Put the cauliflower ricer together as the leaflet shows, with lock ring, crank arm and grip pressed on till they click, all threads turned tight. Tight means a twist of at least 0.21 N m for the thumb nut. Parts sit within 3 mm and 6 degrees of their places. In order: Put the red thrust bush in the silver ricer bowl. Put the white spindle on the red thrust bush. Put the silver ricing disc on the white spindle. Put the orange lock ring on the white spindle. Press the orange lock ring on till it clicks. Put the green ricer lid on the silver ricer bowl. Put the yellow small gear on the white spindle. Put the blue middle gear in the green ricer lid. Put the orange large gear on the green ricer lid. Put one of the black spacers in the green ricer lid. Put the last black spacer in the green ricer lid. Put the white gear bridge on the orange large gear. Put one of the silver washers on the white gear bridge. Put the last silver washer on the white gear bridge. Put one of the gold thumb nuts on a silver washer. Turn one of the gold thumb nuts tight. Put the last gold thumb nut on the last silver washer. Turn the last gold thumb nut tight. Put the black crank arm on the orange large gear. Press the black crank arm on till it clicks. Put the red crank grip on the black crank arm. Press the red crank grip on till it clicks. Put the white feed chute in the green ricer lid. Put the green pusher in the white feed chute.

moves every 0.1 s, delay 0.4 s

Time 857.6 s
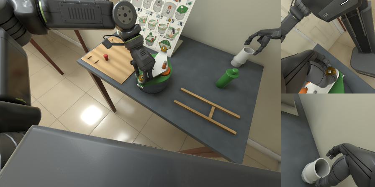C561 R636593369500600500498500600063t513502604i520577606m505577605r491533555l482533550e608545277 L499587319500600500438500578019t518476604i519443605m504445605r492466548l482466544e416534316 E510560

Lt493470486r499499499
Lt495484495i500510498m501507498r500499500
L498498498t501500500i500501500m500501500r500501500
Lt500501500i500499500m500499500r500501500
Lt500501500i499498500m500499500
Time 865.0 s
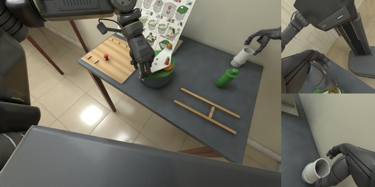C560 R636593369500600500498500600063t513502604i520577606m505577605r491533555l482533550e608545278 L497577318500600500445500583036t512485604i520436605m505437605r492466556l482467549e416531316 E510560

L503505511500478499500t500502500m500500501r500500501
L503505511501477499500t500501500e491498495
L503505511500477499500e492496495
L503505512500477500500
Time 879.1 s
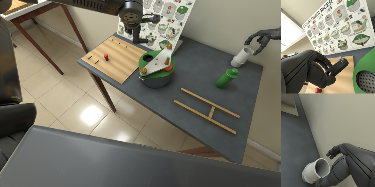C560 R636593369500600500497500600063t513502604i520577606m505577605r491533555l482533550e608545278 L494577364500600500503500400019t513476604i521445605m506444604r492466549l482467544e427513312 E510560

L550487462499526500500e522496503
L553499460500526500500e527500506
L549518463500524499500e528507510
L541533468500521499500
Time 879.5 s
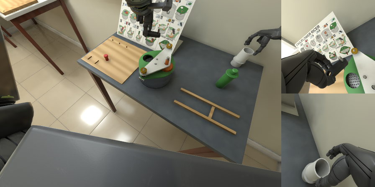C560 R636594369500600500498500600063t513502604i520577606m505577605r491533555l482533550e608545278 L506564356500600501474501404019t513476604i521445605m505444605r492466548l482466543e427507309 E510560

L527541478499515499500
L513540487
L504529494
hold
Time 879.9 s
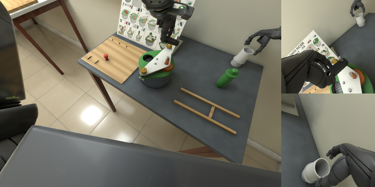C560 R636593369500600500498500600063t513502604i520577606m505577605r491533555l482533550e608545278 L522564344499600501448500415019t513476604i521445605m505444605r492465547l482465542e434506310 E510560

hold
hold
hold
hold
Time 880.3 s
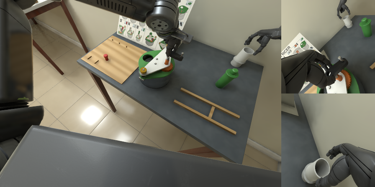C561 R636593369500600500498500600063t513502604i520577606m505577605r491533555l482533550e608545278 L527576340500600500440500420019t513476604i521445605m505444605r492465547l482465542e439511314 E510560

L499502500500500498500
L499506501500499497500
L499509500
L499511500
L499512499
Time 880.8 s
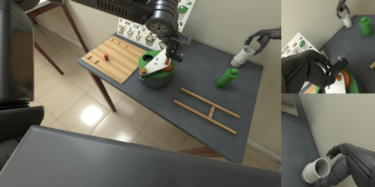C560 R636593369500600500498500600063t513502604i520577606m505577605r491533555l482533550e608545278 L527577340500600500440500420019t513476604i521445605m505444605r492465547l482465542e439512315 E510560

L499511499
L499508499
hold
hold
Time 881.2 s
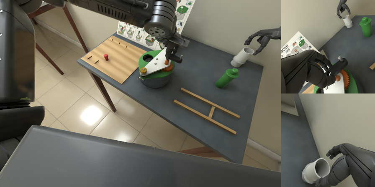C560 R636593369500600500498500600063t513502604i520577606m505577605r491533555l482533550e608545278 L527579340503600500440501420019t513476604i521445605m505444605r492465547l482465542e439514315 E510560

hold
hold
hold
Lt501495499i499503499m500502499
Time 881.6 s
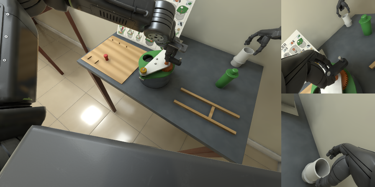C560 R636593369500600500498500600063t513502604i520577606m505577605r491533555l482533550e608545278 L527582340503600499440501420019t513476604i521445605m505444605r492465547l482465542e439515316 E510560

L499499499t500499500i500500501m500501500
Lt500501500i500499500m500499500
Lt500502500i500498500m500498500
Lt500502500i500498499m500497500
Lt500503500i500497500m500497500
Li500496500m500497500r500500501l500500501
L498498499t500502500r500501503l500501503
L498495500t500502500l500502505e502495498
L498491501501500501500r500501506l500501503e502493497
